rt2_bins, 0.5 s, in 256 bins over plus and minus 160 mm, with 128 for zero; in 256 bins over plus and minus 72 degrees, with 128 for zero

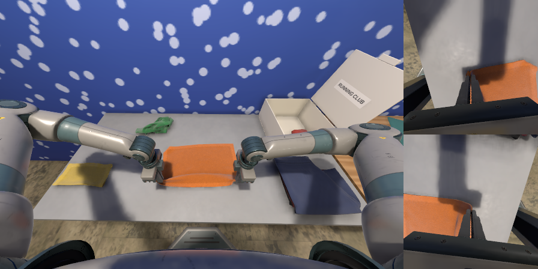R 399 -176 53, 0 0 -100, -100 0 0, 4. L 401 203 53, 0 0 -100, 100 0 0, 4. Base. Head 0 49. Camera 133 0 690, 66 0 -75, 0 -100 0

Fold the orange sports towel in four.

0 113 128 108 128 128 128 255 113 128 108 128 128 128 255 128 128 128 128 128
